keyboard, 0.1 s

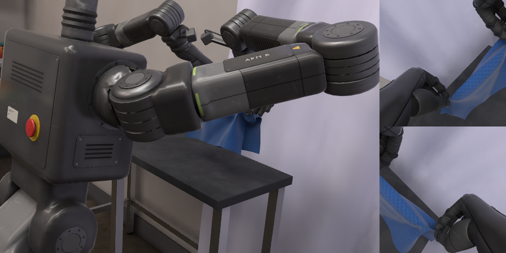R 167 259 1064, 0 100 0, 60 0 80, 0, tips 15 37 123, 21 50 125, 5 49 124, -12 47 122, -28 49 109. L 40 257 1196, -3 100 2, -88 -1 -48, 0, tips 16 -46 125, 21 -61 125, 3 -52 128, -13 -49 122, -27 -51 109. Base. Camera 445, 2 28 96, 100 -7 0

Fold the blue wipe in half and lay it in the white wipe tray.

L> r1
